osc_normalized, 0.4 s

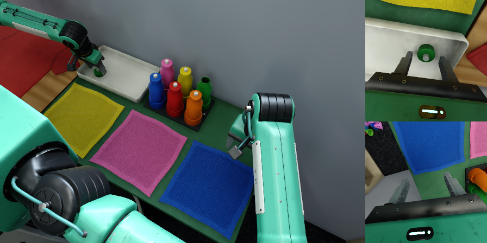R 419 -475 211, 1 2 -100, 0 100 2, 77. L 502 201 40, 21 2 -98, -11 99 0, 59. Base. Camera 76 -476 841, 44 26 -86, 56 -83 4

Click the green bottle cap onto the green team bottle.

[0.000, 0.000, 0.000, 0.000, 0.000, 0.000, -0.41, 0.003, 0.002, -0.115, 0.000, 0.000, 0.000, -0.07, 0.000, 0.000, 0.000]
